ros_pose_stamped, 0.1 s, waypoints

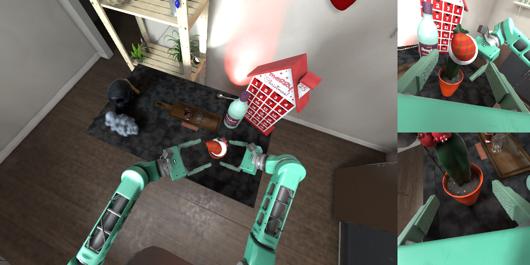R 432 -51 1049, 5 82 -57, 100 -6 0, 104. L 363 49 1161, 69 -71 -14, -72 -70 0, 91. Base. Head 23 69. Camera 252 21 1671, 33 14 -93, 38 -92 0
right_pose: {position: {x: 0.4320, y: -0.0514, z: 1.0491}, orientation: {x: -0.646, y: -0.608, z: -0.336, w: 0.316}}
right_gripper: {position: 0.1040}
left_pose: {position: {x: 0.3630, y: 0.0495, z: 1.1606}, orientation: {x: 0.697, y: -0.293, z: 0.603, w: 0.256}}
left_gripper: {position: 0.0906}
base: {forward: 0.0000, left: 0.0000, turn_left: 0.000}
head: {pan: 0.394, tilt: 1.200}

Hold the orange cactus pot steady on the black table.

right_pose: {position: {x: 0.4338, y: -0.0362, z: 1.0401}, orientation: {x: -0.647, y: -0.607, z: -0.337, w: 0.316}}
left_pose: {position: {x: 0.3749, y: 0.0389, z: 1.1538}, orientation: {x: 0.695, y: -0.293, z: 0.605, w: 0.254}}
left_gripper: {position: 0.0900}
